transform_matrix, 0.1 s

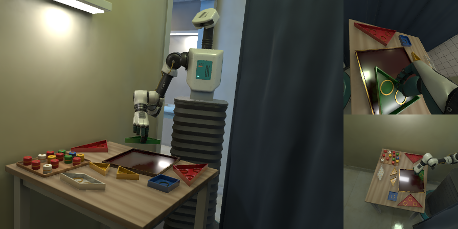R 360 -258 896, -7 -3 -100, 92 39 -8, 0, tips 16 39 124, 24 53 125, 7 52 125, -10 43 56, -22 42 51. Base. Camera 1575 52 1206, -98 -14 -14, -16 98 9
matrix: -0.391 0.918 -0.070 0.360 0.920 0.390 -0.030 -0.258 0.000 -0.076 -0.997 0.896; gripper: 0.000; thumb: 0.016 0.039 0.124; index: 0.024 0.053 0.125; middle: 0.007 0.052 0.125; ring: -0.010 0.043 0.056; little: -0.022 0.042 0.051
base: 0.000 0.000 0.000

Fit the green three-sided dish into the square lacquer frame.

matrix: -0.391 0.918 -0.072 0.361 0.920 0.390 -0.031 -0.259 -0.001 -0.078 -0.997 0.896; thumb: 0.017 0.055 0.118; index: 0.022 0.046 0.123; middle: 0.006 0.046 0.122; ring: -0.010 0.044 0.055; little: -0.021 0.042 0.051
base: -0.004 0.006 -0.069
